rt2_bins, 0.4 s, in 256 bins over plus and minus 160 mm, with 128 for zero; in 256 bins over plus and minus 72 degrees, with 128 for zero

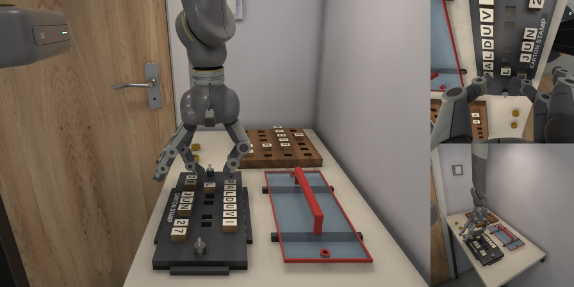R 428 7 69, 1 4 -100, -98 20 0, 36, tips 0 -32 176, 30 107 170, 0 27 177, -30 114 166. Camera 347 -590 354, 13 92 -36, 99 -16 -4

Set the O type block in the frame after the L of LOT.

0 182 179 146 127 128 128 193 128 131 128 128 136 122 128 128 129 128 133 123
